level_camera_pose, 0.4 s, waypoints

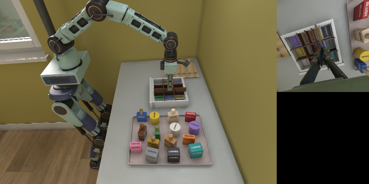R 113 670 801, 0 100 1, -7 1 -100, 3. Base. Camera 1589, -6 65 76, 100 10 0
R528667450500600501493501400003 B500500500

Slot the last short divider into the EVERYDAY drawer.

R527668448500600500495500400000
